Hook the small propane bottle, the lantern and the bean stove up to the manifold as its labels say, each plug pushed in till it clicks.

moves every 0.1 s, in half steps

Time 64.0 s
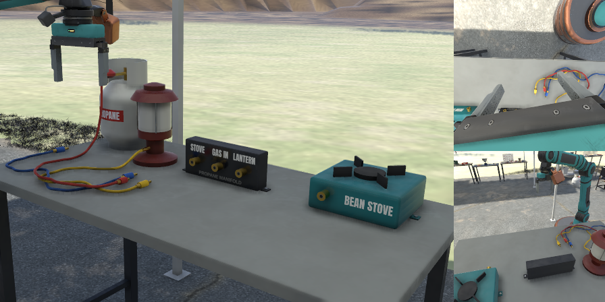C516 R424549556500600500407500535110

R497498499
E495510
E484535
E468569
E454601
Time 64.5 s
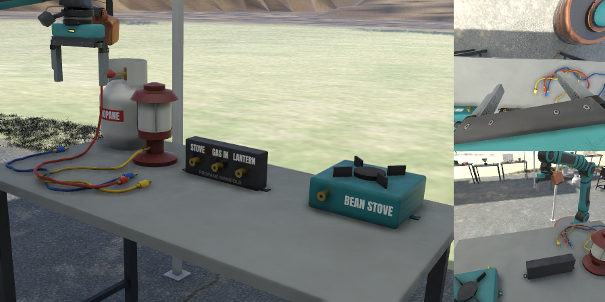C516 R424549556500600500407500536110

E444621
E444622
E452605
E467571
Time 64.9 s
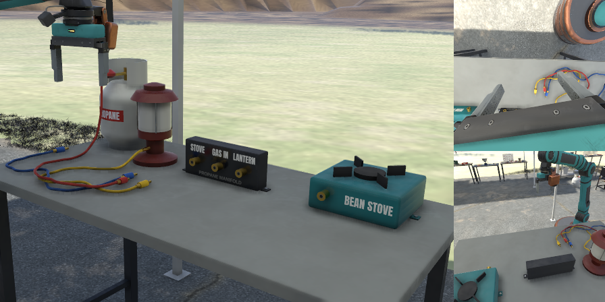C516 R424549556500600500407500536110

hold
hold
hold
hold
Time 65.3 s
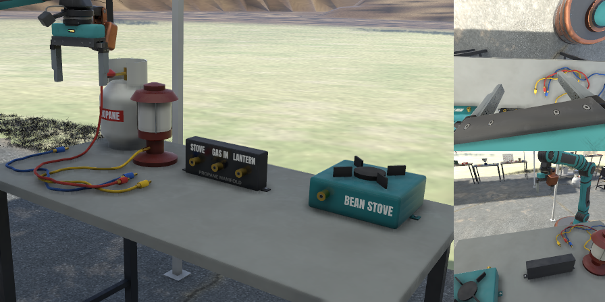C516 R424549556500600500407500536110

hold
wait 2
B499497500
B496489500
B493479500
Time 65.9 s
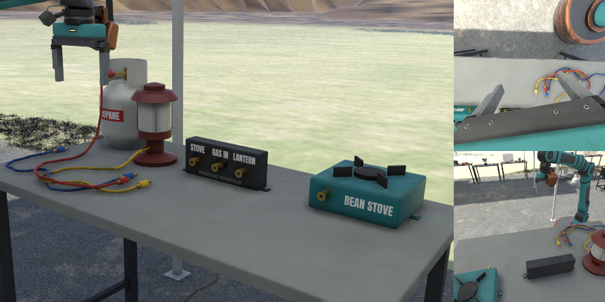C516 R426548555500600500407500535110

B490469501
B487460501
B484452501
B481445501
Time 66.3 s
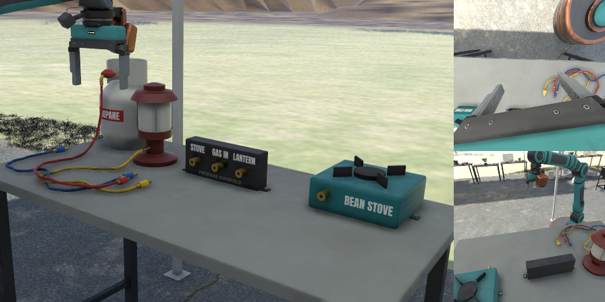C516 R440549544500600500406500535110

B479440501
B478435501
B477431501
B476429501
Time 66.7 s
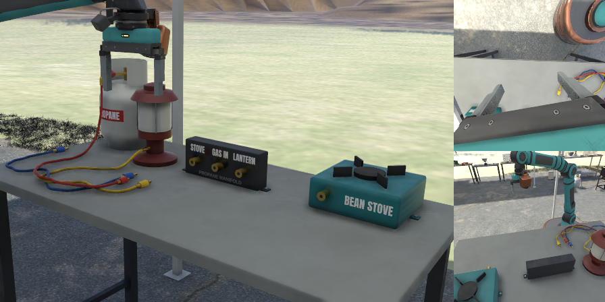C516 R461549527500600500406500535110

B476429501
B476430501
B477432501
B478436501
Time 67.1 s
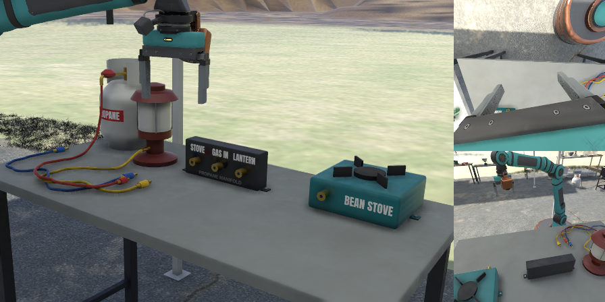C516 R484549509500600500406500535110

B480441501
R496496500 B483448501
B485455500
B488463500
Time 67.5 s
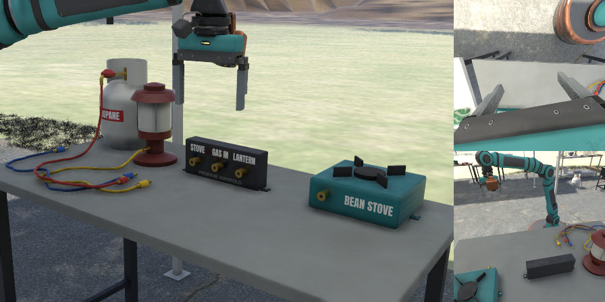C516 R501549496500600500406500535110

B490472500
B494482501
B497492500
hold
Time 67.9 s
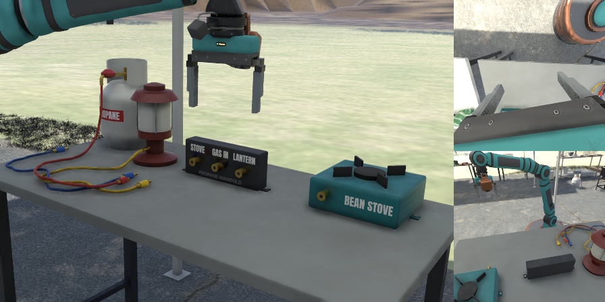C516 R506549491500600500406500535110

hold
hold
hold
hold
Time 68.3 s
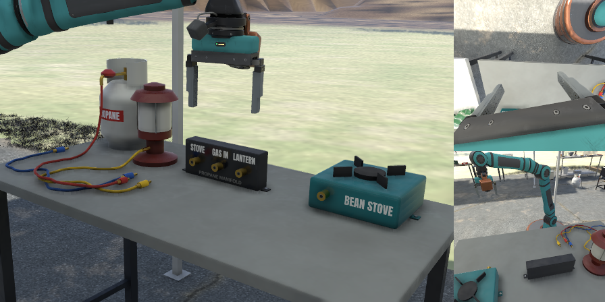C516 R506549491500600500406500535110

hold
R485506516504500499497
R473516538508502497493
R455526563511502496500
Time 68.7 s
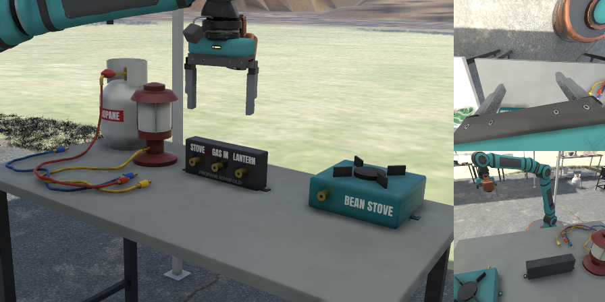C516 R504550495501600502406500535103

R446534580515502494495
R439540593517502494500
R434544602519502493495
R431546606521502492500
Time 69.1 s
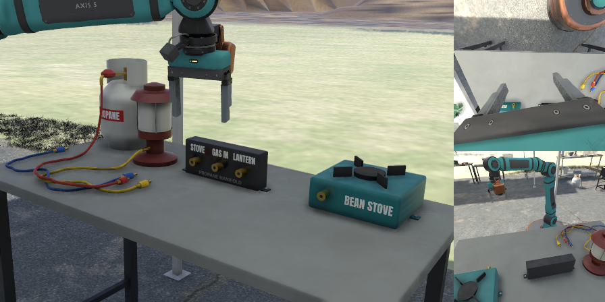C516 R494558512504599512407500536093

R430546607521502492495
R431544604521504492500
R432544606520504492495
R433544607520504492500
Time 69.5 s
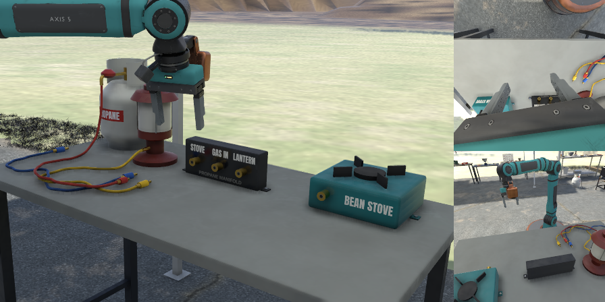C516 R482566530509597523408500538083

R431546606520502492495
R429544605520502492500
R429544606520502491494
R430544608520504491500
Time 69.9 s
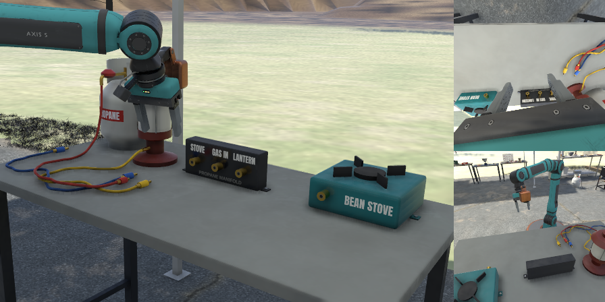C516 R470575549515593534408500539072

R433544607520504491495
R432544606520502491500
R433544604520502491495
R430546604520502491500
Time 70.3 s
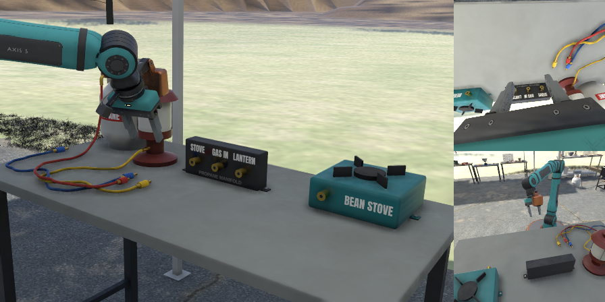C516 R459583568520588544409500541062

R430548604520502491496
R433552603520502491500
R434556601520502491495
R436560600518502492500
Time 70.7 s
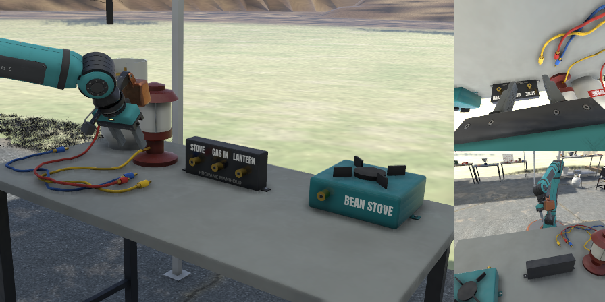C516 R447593586525581553410500543053

R437562596518502491496
R439564595518502491500
R441566590518502491496
R447564583516502492500
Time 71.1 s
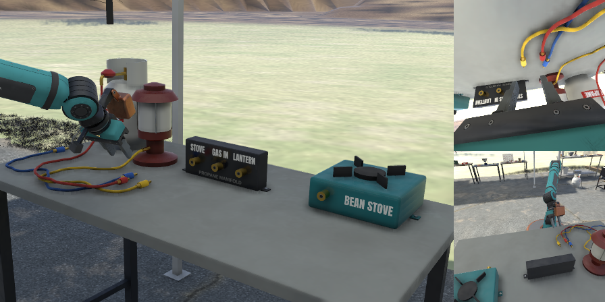C516 R437605602530574560410500544045

R453560572513502494500
R463548556511500495500
R472536539507500496500
R486518521506500499500
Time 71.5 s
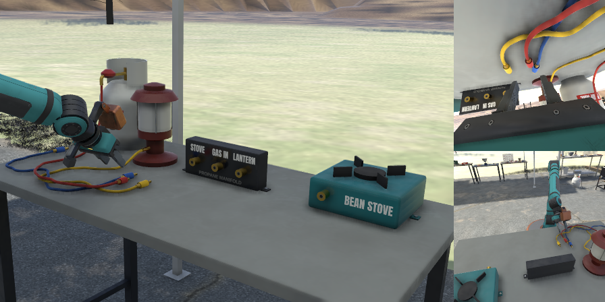C516 R431613612533570564411501545045

hold
hold
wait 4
R497496499
hold
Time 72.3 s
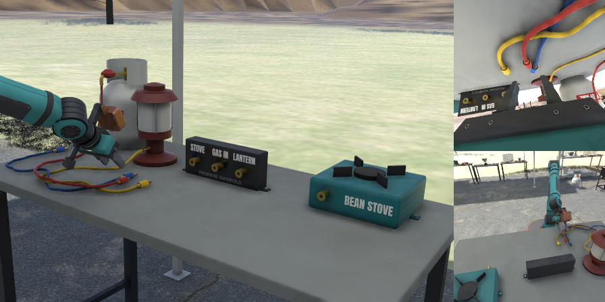C516 R430614612532569565411500545045

hold
hold
R504510504497500499493
R508524512497500499485
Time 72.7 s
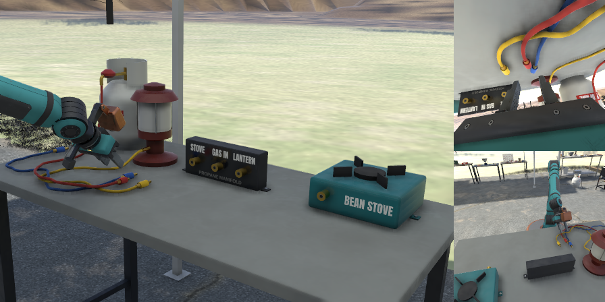C516 R431614613532569564411500545030

R514542522496498500500
R515552526495498503497
R516556528
R512554525
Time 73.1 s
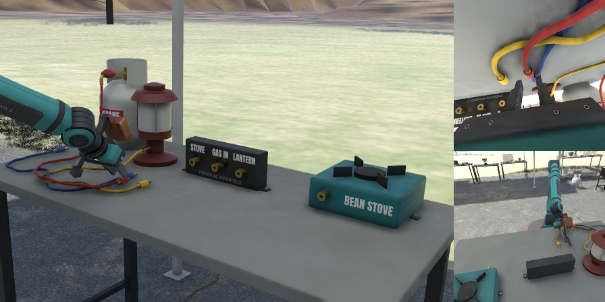C516 R433624618531572563410500544027

R510544520
R506532513
R503518505500500500500
hold
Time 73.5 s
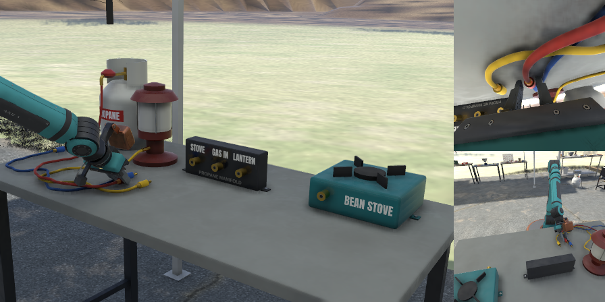C516 R435629620531572562410500544027

hold
R500498500500500500473
hold
hold
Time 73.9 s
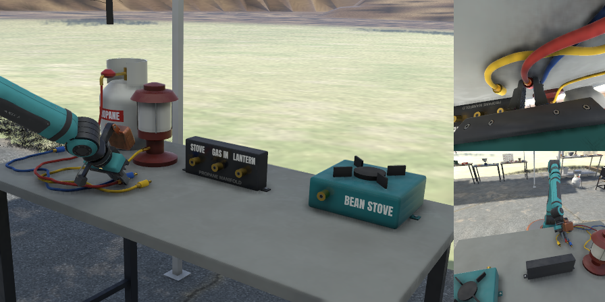C516 R435629620531572562410500544016

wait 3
R502476499
R508452498
R522422494500502500500
R539406490502504499500
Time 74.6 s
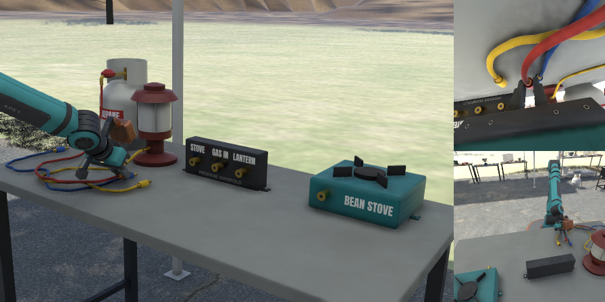C516 R436623620531572562410500544016

R564406484504506498500
R588416478505508497500
R610442473507510496500
R624466469506512494500
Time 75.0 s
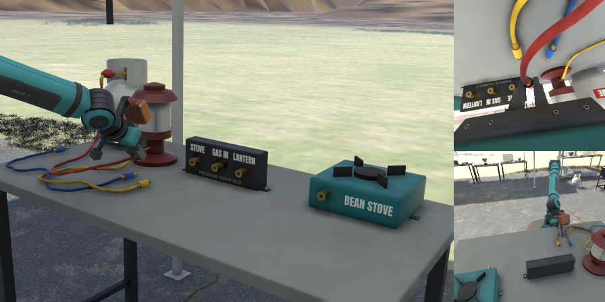C516 R450609617534570563412500548016

R629490468506514494500
R631504471508514493500
R629520479509512495500
R625530488507510496500
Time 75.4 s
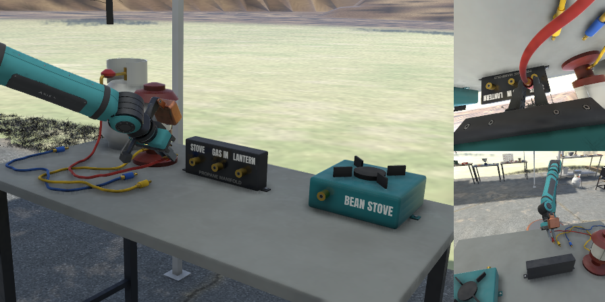C516 R473609612541566563416500554016

R610540500504510495500
R589544510502508496500
R563542517
R542532517
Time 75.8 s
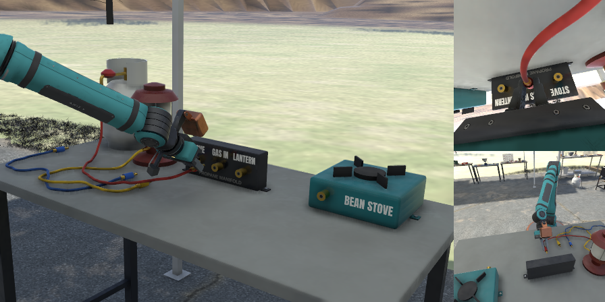C516 R490616613545564562419500558016

R520518510
hold
hold
R497498500
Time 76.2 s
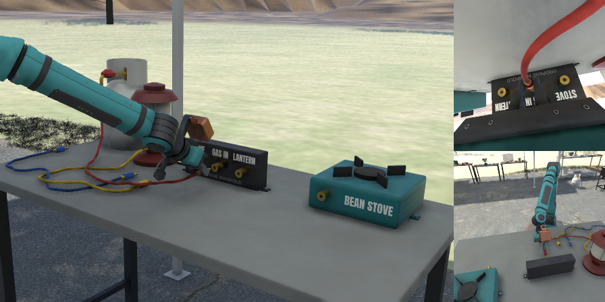C516 R493619615545564562419500558016

hold
R500498500
R505498506502502499500
R511498515
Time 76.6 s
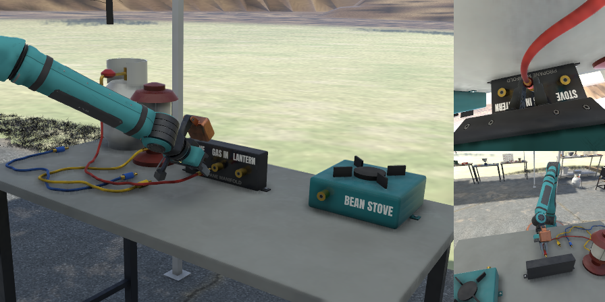C516 R493619615545564562419500559016

R516500523
R518498524
R515496524
R514496522
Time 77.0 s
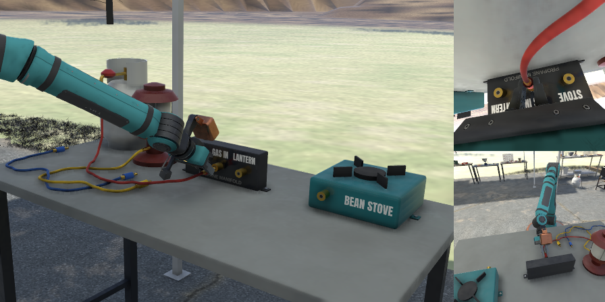C516 R497620620546564562419500559016

R513496521
R515498521
R517498523
R515498521
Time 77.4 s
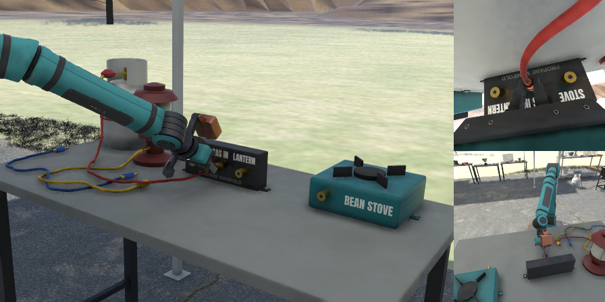C516 R498619622545564562419500559016

R516498523
R516498523
R516498523
R512498516
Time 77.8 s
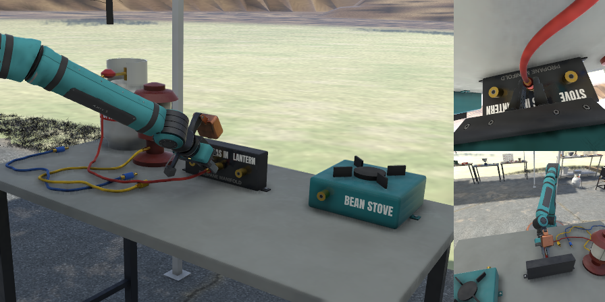C516 R499619623545565562419500559016

R506498508
R500498500
R498498497
R496498495
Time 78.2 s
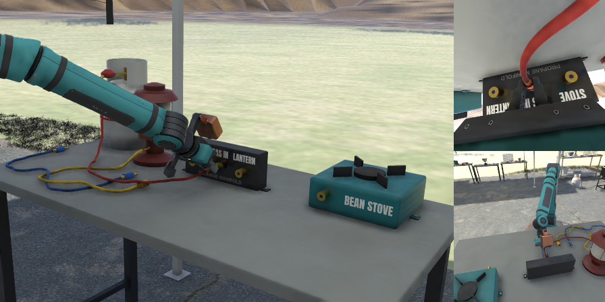C516 R499620623546564562419500559016

hold
R495496496
hold
hold
R498496497500500500528
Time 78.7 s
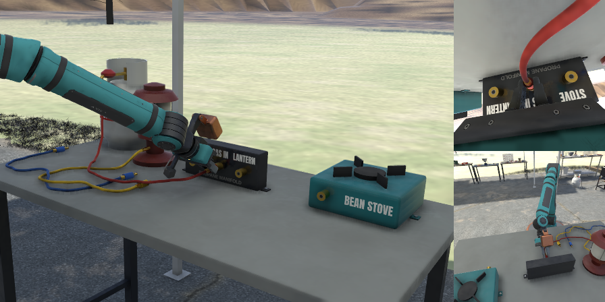C516 R499620623546563562419500559020

R499494498
R495478494
R489460488
R481432477
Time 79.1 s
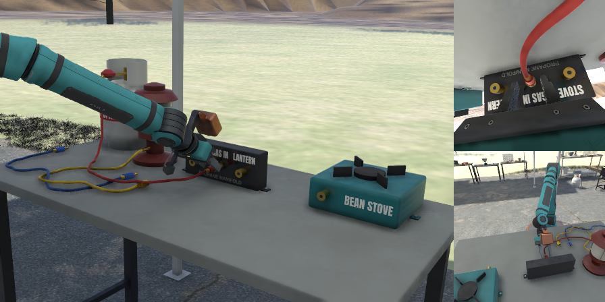C516 R498616621546563562419500559044

R475414469
R461404464
R446404463498500501500
R421422466
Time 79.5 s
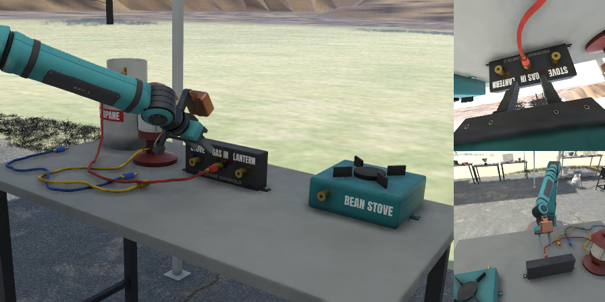C516 R491600615546564562419500559044

R400444469497498502500
R385472475497498502500
R379488480495498504500
R377508483
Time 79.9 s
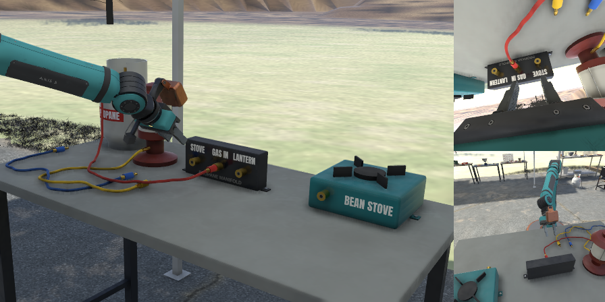C516 R472595611544566561419500559044

R379522483495500504500
R388544485
R399558487498498504500
R417568488498498504500
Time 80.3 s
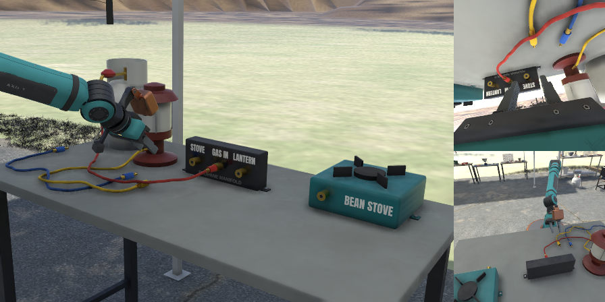C516 R453603609543567560419500558044

R437568491
R458558493
R474544494
R485524496
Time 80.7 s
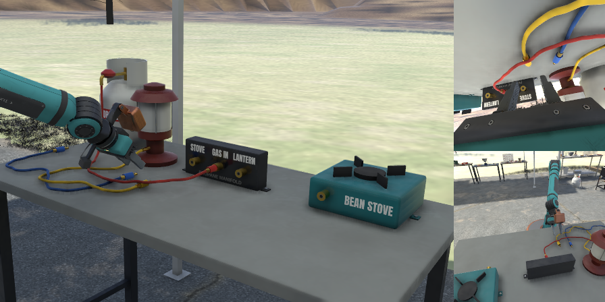C516 R445613608542568560419500558044

hold
hold
hold
R502504503493500505497
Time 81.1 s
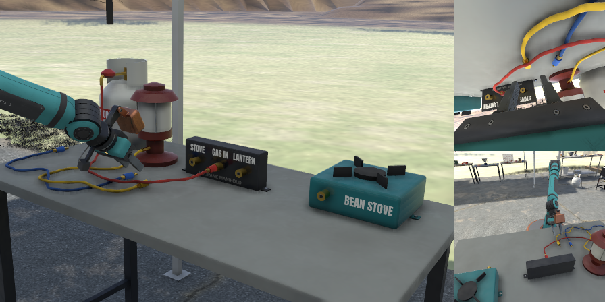C516 R445614608542568560419500558043

R506510508487500509493
R510520515479500515500
R513524518474500519494
R516532518469500522500
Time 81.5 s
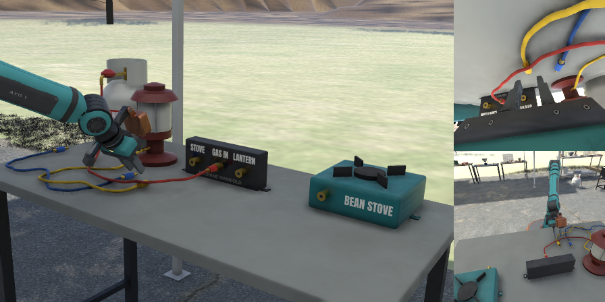C516 R447618611535579550419499558031

R517538520466500522500
R516548518471500518500
R513552518478500513500
R509548513489500508500
